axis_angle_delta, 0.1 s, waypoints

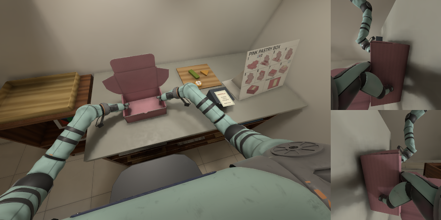R 530 -116 847, 62 18 -76, -13 98 12, 3, tips 12 32 103, 16 48 105, 4 49 104. L 524 116 839, 63 -22 -75, 11 97 -20, 4, tips 13 -31 103, 18 -48 104, 4 -47 105. Base. Head -14 53. Camera 106 -19 1398, 51 -15 -85, -25 -97 2

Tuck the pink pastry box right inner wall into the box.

right position: 0.0 0.1 -1.1; rotation: 0.77 -0.02 0.63 4.7; gripper: 0.0; thumb: 0.3 1.6 -0.6; index: 0.1 -0.9 -0.4; middle: 0.0 -0.4 -0.2
left position: 0.1 0.0 -0.3; rotation: 0.12 -0.99 0.04 0.7; gripper: 0.0; thumb: 0.3 -2.7 -1.5; index: 0.0 0.7 -0.3; middle: 0.0 1.9 -1.3
head: 0.5 -0.1
